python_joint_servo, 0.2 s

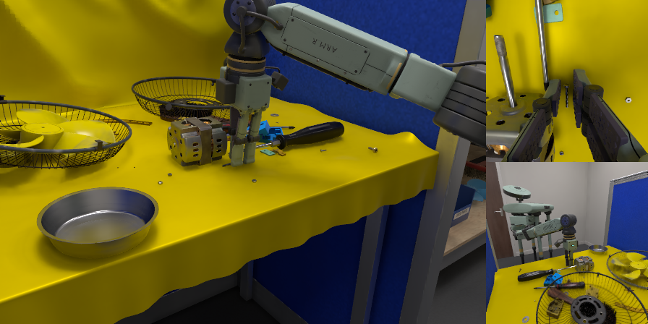R joints -51 101 -71 29 -104 105 128, 531 638 23, 6 5 -100, -76 -65 -8, 15. Torso joints 412. Camera -207 534 307, 92 12 -38, 14 -99 3
arm.servo_j([-0.887, 1.761, -1.241, 0.510, -1.820, 1.836, 2.243])
arm.gripper.move(0.015)
torso.move(0.412)

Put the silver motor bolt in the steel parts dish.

arm.servo_j([-0.934, 1.769, -1.249, 0.406, -1.822, 1.834, 2.191])
